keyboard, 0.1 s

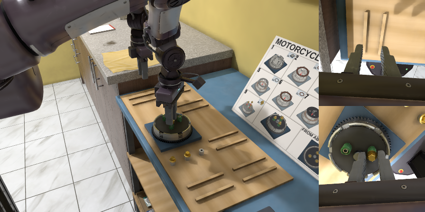R 19 488 669, 0 100 0, -39 0 -92, 20. L -79 459 924, 0 100 -1, 40 0 -92, 30. Base. Camera 580, -2 55 83, 100 4 0

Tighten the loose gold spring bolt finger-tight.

R> x20
